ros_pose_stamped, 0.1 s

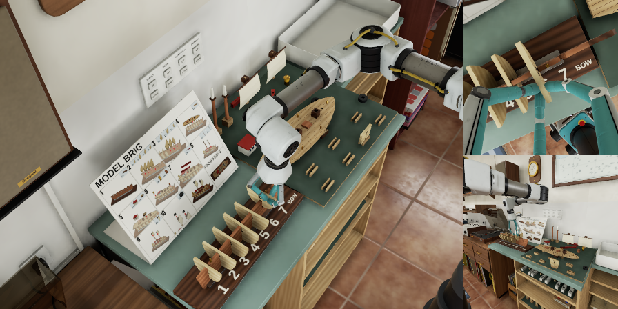R 531 -108 957, 12 -11 -99, -95 -29 -9, 3, tips 0 -7 198, 11 6 200, -5 1 198. Base. Camera 291 669 2112, 26 -59 -76, -94 -34 -6
pose: {position: {x: 0.5310, y: -0.1084, z: 0.9571}, orientation: {x: 0.798, y: -0.597, z: 0.082, w: 0.007}}
gripper: {position: 0.0030}
thumb: {thumb_x: 0.0000, thumb_y: -0.0068, thumb_z: 0.1980}
index: {index_x: 0.0107, index_y: 0.0061, index_z: 0.1999}
middle: {middle_x: -0.0045, middle_y: 0.0007, middle_z: 0.1979}
base: {forward: 0.0000, left: 0.0000, turn_left: 0.000}

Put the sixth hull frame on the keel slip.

pose: {position: {x: 0.5304, y: -0.1084, z: 0.9331}, orientation: {x: 0.798, y: -0.597, z: 0.082, w: 0.006}}
gripper: {position: 0.0037}
thumb: {thumb_x: 0.0000, thumb_y: 0.0030, thumb_z: 0.1946}
index: {index_x: -0.0077, index_y: -0.0067, index_z: 0.1918}
middle: {middle_x: 0.0113, middle_y: -0.0026, middle_z: 0.1919}
base: {forward: 0.0000, left: -0.0001, turn_left: 0.000}
